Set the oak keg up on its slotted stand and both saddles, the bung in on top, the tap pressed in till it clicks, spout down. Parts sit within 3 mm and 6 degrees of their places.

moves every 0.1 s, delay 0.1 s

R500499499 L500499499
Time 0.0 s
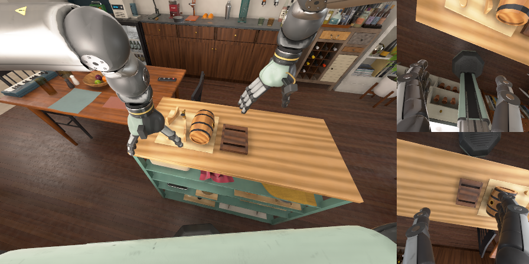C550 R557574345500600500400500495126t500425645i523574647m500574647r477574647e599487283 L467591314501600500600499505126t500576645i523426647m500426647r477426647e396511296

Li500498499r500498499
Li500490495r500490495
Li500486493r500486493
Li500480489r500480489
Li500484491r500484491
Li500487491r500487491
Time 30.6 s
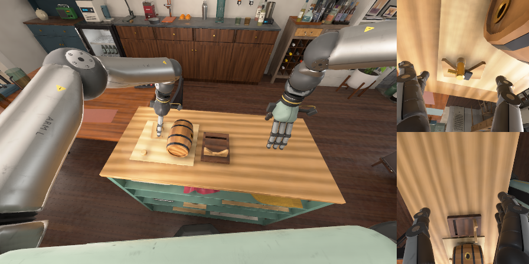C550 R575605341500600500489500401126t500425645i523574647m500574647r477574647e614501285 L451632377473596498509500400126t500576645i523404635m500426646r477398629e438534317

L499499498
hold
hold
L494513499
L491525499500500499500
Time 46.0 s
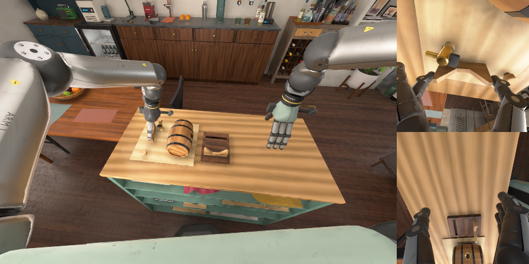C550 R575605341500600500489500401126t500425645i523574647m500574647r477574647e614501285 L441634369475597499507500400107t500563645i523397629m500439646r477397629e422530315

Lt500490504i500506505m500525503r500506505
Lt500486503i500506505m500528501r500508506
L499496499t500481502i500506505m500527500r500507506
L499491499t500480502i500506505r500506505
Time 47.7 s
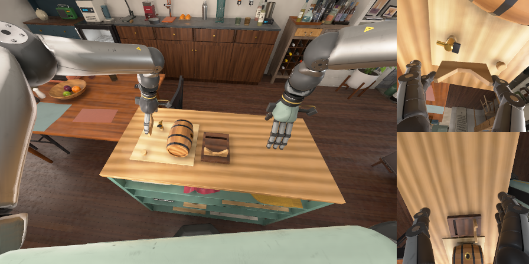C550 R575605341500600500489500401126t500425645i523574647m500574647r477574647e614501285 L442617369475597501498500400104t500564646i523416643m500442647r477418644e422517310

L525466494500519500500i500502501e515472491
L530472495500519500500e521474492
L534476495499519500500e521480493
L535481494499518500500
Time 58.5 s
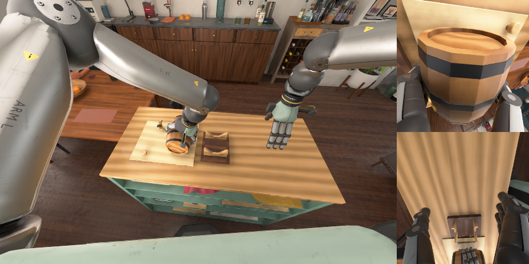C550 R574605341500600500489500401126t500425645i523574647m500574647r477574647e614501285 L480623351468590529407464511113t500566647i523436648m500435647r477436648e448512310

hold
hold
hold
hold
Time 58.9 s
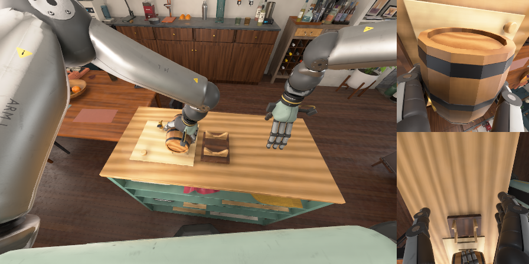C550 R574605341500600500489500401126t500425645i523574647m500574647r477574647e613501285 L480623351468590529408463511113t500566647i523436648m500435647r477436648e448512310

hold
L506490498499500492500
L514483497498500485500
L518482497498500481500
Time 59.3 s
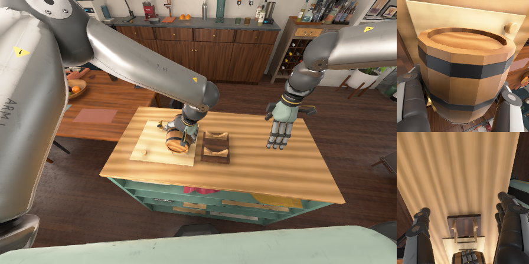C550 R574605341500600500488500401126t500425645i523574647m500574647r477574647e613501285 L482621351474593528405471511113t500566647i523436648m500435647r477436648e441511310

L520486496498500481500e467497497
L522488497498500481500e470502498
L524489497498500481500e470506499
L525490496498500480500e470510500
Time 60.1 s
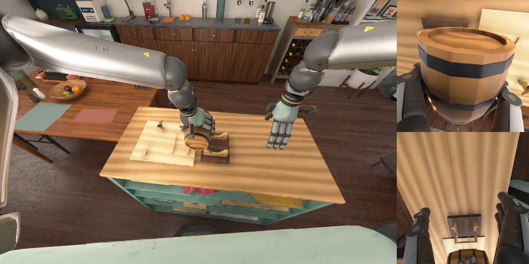C550 R575605341500600500488500401126t500425645i523574647m500574647r477574647e614501285 L503613349528593522404527511113t500566647i523436648m500435647r477436648e416517309

L524496496498500481500e480524502
L524499496498500481500e481527502
L524502496498500481500e485531503
L522507496498500481500e486536503
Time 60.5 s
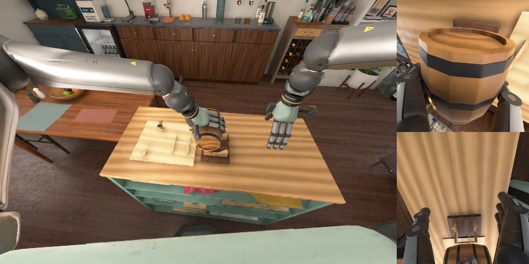C550 R575605341500600500489500401126t500425645i523574647m500574647r477574647e614501285 L515612348553583519415552510113t500566647i523436648m500435647r477436648e409528310

L519513496498500481500e487540502
L511518497499500486500e490537501
L503521497500500491500e494529500
L500513497500500495500
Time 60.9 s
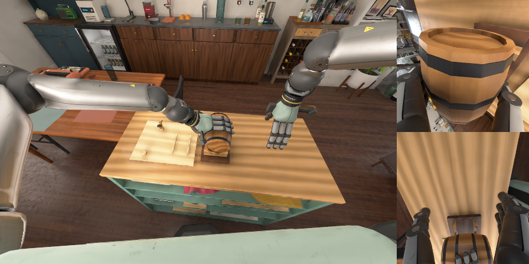C550 R575605341500600500489500401126t500425645i523574647m500574647r477574647e614502285 L522619348570569517429570508113t500566647i523436648m500435647r477436648e404543310

L499504498
hold
hold
hold
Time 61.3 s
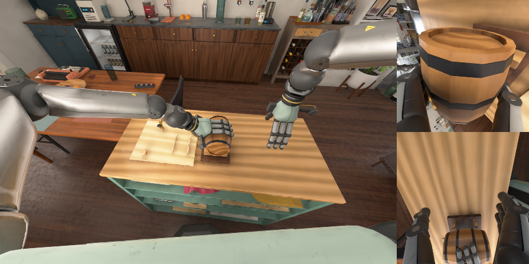C550 R575605341500600500489500401126t500425645i523574647m500574647r477574647e614501285 L522621347572567517431572507113t500566647i523436648m500435648r477436648e403544310

L498502500500501499500
L497505502500502498500
L497505501500501498500
L498502499
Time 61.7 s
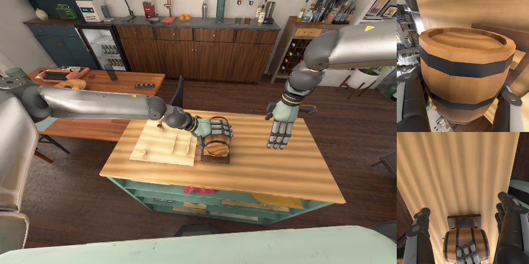C550 R575605341500600500489500401126t500425645i523574647m500574647r477574647e614501285 L522623348574566516433573508113t500566647i523436648m500435648r477436648e403546310

hold
L499499498t500471504r500519503
hold
L499499499
hold
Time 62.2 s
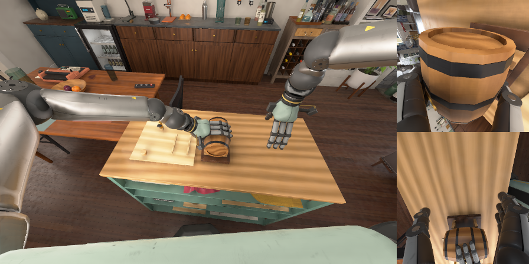C550 R575605342500600500488500401126t500425645i523574647m500574647r477574647e614501285 L522624348574565516433574508113t500566647i523436648m500435647r477436648e403547310

hold
L499500499t500476504i500511502r500513502
Lt500480504i500505501m500516503r500509502
Lt500491503i500490498m500506502r500495499
Lt500500501i500481494m500496501r500475491
Lt500508499i500472488m500493500r500467485
Lt500508498i500471484m500494499r500475488
Li500481488r500486491
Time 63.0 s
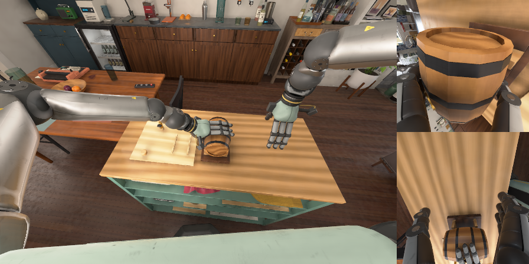C550 R575605342500600500488500401126t500425645i523574647m500574647r477574647e614501285 L522624348574565516433574508125t500571646i523414641m500428647r477410639e403547310

Lt500504498i500488491r500491493
Lt500503499
L497497498t500499499m500502500r500495496
L483485495t500495500m500506500
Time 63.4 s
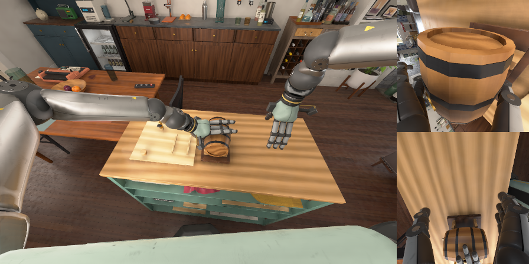C550 R575605342500600500489500401126t500425645i523574647m500574647r477574647e614501285 L522624348574565516433574508126t500575645i523398630m500426646r477399630e402547310

L467472492t500491500m500509500
L457469490499502503500t500489500m500510500e468474479
L455475490499503507500t500489500m500510500e475470480
L453486492499504512500t500491500m500511500e481471482
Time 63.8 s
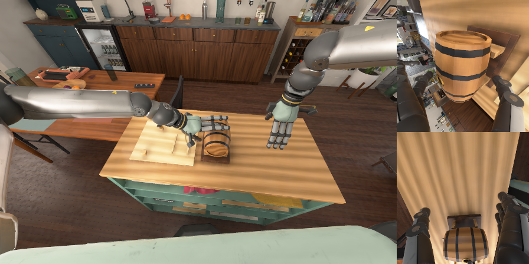C550 R575605342500600500489500401126t500425645i523574647m500574647r477574647e614501285 L508614346572568515431572509111t500565645i523398629m500437647r477398630e390537302

L450496493499506516500t500493500m500511500e488474485
L449502494499507517500t500495500m500512500e493476488
L448504494499507517500t500494500m500512500e497478490
L447507493498507518500t500493500m500512500e499480492
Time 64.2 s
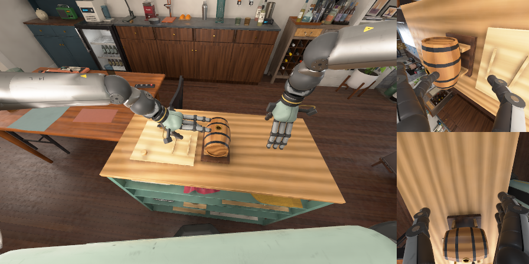C550 R575605342500600500489500401126t500425645i523574647m500574647r477574647e614502285 L486613343557582509418555516090t500557645i523398629m500450647r477398630e385527295

L448507494498506518500t500492500m500512500e501482494
L449508494499506518500t500492500m500512500e504483496
L449510494499506518500t500491500m500512500e504485497
L449512494499507518500t500491499m500505500e504493500
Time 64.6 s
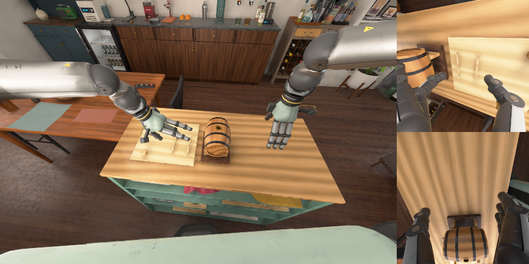C550 R575605342500600500489500401126t500425645i523574647m500574647r477574647e614501285 L464617341535594504408533523069t500550646i523398629m500463647r477398629e384520292

L450513494499507518500t500491499m500505500e502500502
L451515494499506518500t500491500m500504500e502506504
L455518494499506517500t500491500e502509506
L470522496500505513500t500489500m500502500
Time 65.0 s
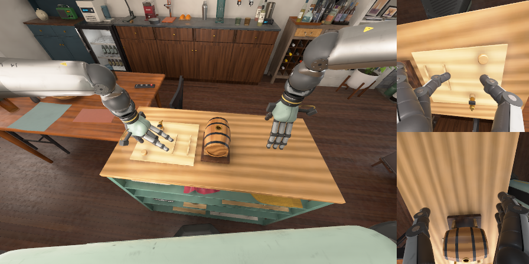C550 R575605342500600500488500401126t500425645i523574647m500574647r477574647e614501285 L442623338510599501406510532053t500541645i523398629m500470647r477398629e384522292

L485524497500503508500t500496500m500507499
L495516498t500488497i500504504m500520494r500504504
Lt500499500i500499500m500499500r500499500
Lt500498500m500497501
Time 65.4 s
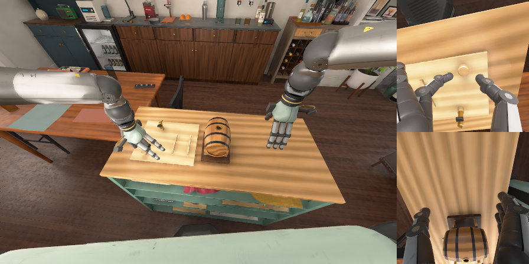C550 R575605342500600500488500401126t500425645i523574647m500574647r477574647e614501285 L436631338501600500406501535033t500532644i523399630m500481644r477399630e385524294

Lt500500501m500489503
hold
hold
L501510500
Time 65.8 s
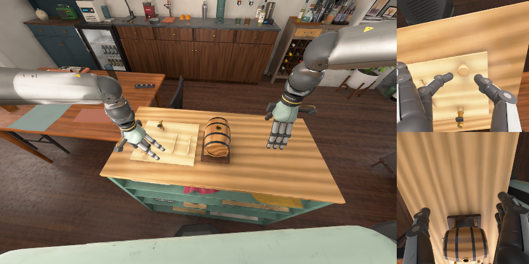C550 R575605342500600500489500401126t500425645i523574647m500574647r477574647e614501285 L436631338501600500406501535041t500531645i523398630m500473647r477399630e385524295

L501520500m500499500e501518507
L501522499e498523506
L500515499
L500508499
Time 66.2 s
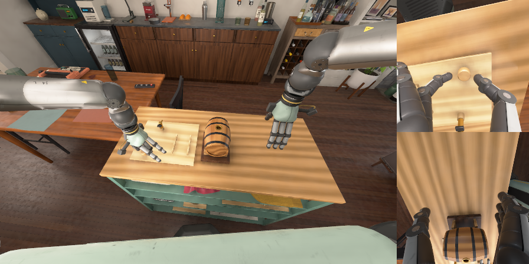C550 R575605342500600500489500401126t500425645i523574647m500574647r477574647e614501285 L436639338501600500406501535042t500530645i523399630m500471647r477399630e385531297

hold
hold
hold
hold
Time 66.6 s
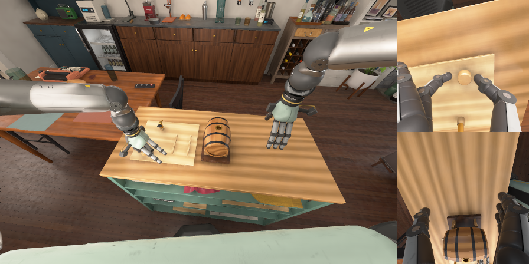C550 R575605342500600500488500401126t500425645i523574647m500574647r477574647e614501285 L436640338501600500406501535042t500530645i523399630m500471647r477399630e385532297

L499499500500499499500t500498500m500502500
Lt500495500m500506500
L500499499500500499500t500492500m500509500
Lt500489500m500511500
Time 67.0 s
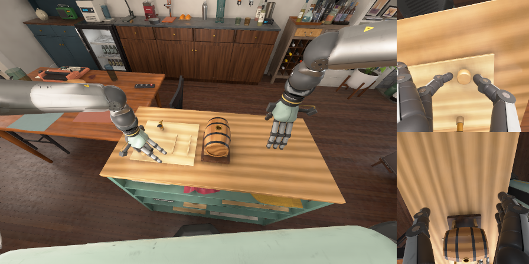C550 R575605342500600500488500401126t500425645i523574647m500574647r477574647e614501285 L436640338502600500406502535034t500527645i523399630m500476647r477399630e385532296

Lt500498500i500499499m500503499
Lt500495499i500501500m500508498r500501500
Lt500493497i500504503m500512495r500504503
Lt500491497i500507505m500513496r500507506
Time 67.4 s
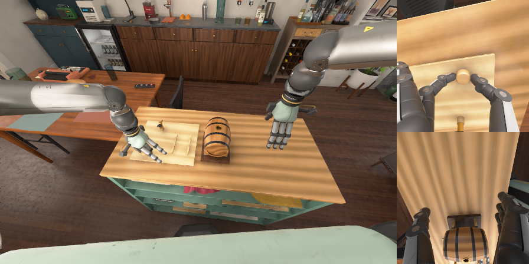C550 R575605342500600500489500401126t500425645i523574647m500574647r477574647e614501285 L436640338502600500406502535024t500523645i523402633m500481646r477402633e385532296

Lt500491497i500506505r500506505
Li500504503r500504503
L500496499i500502501r500504503
L500490499t500492498m500512496
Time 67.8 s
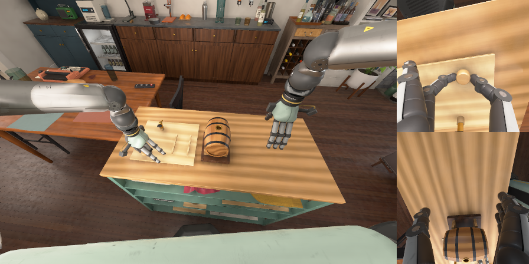C550 R575605342500600500489500401126t500425645i523574647m500574647r477574647e614501285 L436640338502600500406502535023t500522644i523410639m500481646r477408638e385532296

L500481499
L500475498i500504502r500502501
L500482498i500506503
L500493499
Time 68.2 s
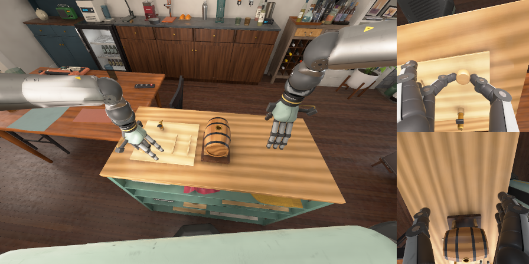C550 R575605342500600500489500401126t500425645i523574647m500574647r477574647e614501285 L436632338502600500406502535023t500522644i523412640m500481646r477411640e384529295

Li500506503r500502501
Li500506503r500504502
hold
Li500504502r500504502
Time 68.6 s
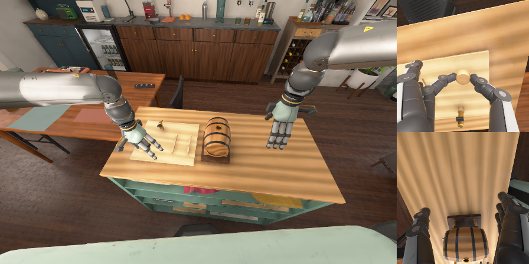C550 R575605342500600500489500401126t500425645i523574647m500574647r477574647e614501285 L436631338502600500406502535023t500522645i523420644m500481646r477415642e384528294

L503497499r500504502
L516485501499500500500
L532472503r500504502
L543469505499500500500e532481518
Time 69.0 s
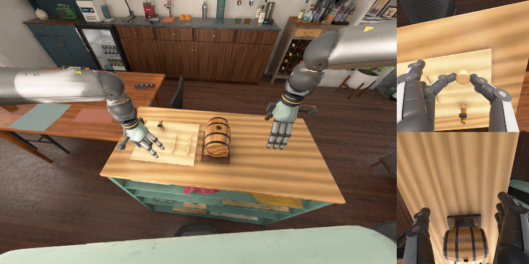C550 R575605342500600500489500401126t500425645i523574647m500574647r477574647e614501285 L443625339502600499406502535023t500522645i523422645m500481646r477419644e388525297

L547473505498500500500
L548474505498500500500
L548475505e540487517
L547477505499500500500e545479513
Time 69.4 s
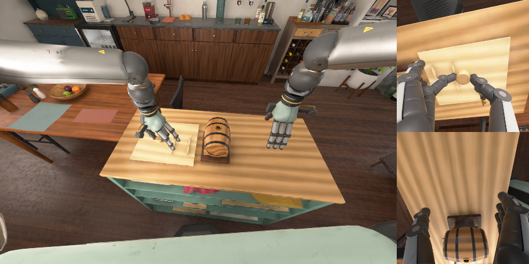C550 R575605342500600500488500401126t500425645i523574647m500574647r477574647e614501285 L464614341502600497406503535023t500522645i523422645m500481646r477420645e404518304

L546478505498500500500e546480510
L548477505e546486509
L549478506499500499500e545491508
L548479506498500499500e548488504
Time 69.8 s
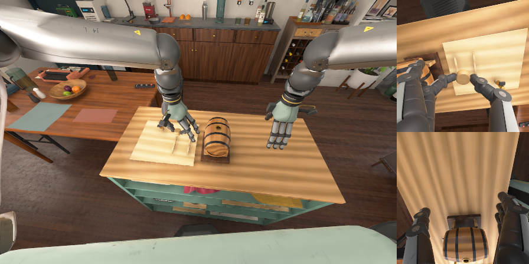C550 R575605342500600500488500401126t500425645i523574647m500574647r477574647e614501285 L485605344502600494406504535023t500522645i523422645m500481646r477420645e423511308

L548480505e552486500
L548481505499500500500e552491499
L549481505499500500500e554497498
L549484505499500499500e556502497
